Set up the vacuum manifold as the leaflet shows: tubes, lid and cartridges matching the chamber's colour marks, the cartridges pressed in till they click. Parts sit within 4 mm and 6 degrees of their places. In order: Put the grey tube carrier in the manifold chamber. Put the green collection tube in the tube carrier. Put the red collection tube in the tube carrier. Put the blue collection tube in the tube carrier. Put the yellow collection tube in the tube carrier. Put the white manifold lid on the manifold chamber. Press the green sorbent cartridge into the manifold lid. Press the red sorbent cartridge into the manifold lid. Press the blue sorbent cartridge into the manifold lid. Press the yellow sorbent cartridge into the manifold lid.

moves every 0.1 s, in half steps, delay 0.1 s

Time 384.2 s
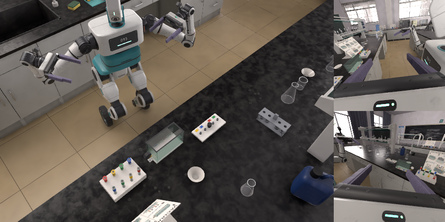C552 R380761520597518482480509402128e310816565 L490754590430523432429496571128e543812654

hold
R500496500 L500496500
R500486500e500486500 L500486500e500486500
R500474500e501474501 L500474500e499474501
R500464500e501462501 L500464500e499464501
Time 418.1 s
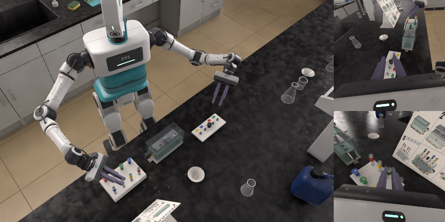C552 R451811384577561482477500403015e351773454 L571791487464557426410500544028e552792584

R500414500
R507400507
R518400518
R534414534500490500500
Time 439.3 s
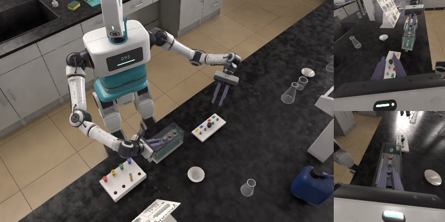C552 R496812439558562553567500426015e396774448 L571791487464557426410500544028e552792584

hold
R500496500
R499478499
R496456496
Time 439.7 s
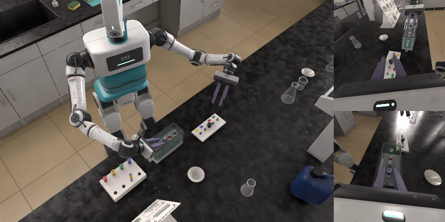C552 R496811439558562553567501426026e396774448 L571791487464557426410500544028e552792584

R492440489
R484436482497502503500
R475454466489508511500
R463480452483512520500
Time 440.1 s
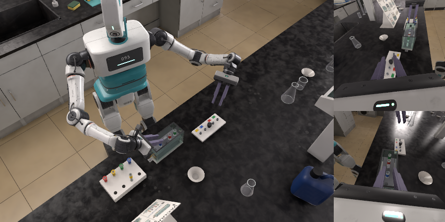C552 R493798436558564550565500424026e395768446 L571791487464557426410500544028e552792584

R456496442482516524500
R453502436482516527500
R450506434482516527500
R452504435482516527500
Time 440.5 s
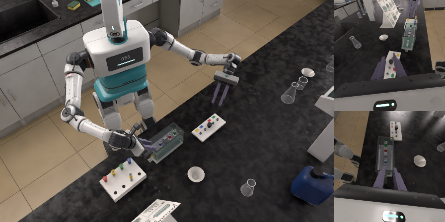C552 R483797422549580534556500417026e391760444 L571791487464557426410500544028e552792584

R450504436483516528500
R448502436484516530500
R448502436484516530500
R449502438484516530500
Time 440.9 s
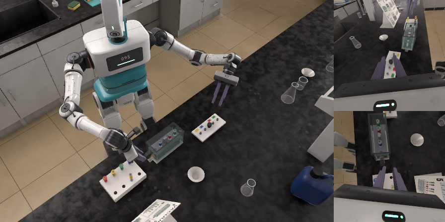C552 R472798408534593518545500411026e391752443 L571791487464557426410500544028e551792584

R452504441486516528500
R455508443489514528500
R463518455492512523500
R475532472493508516500
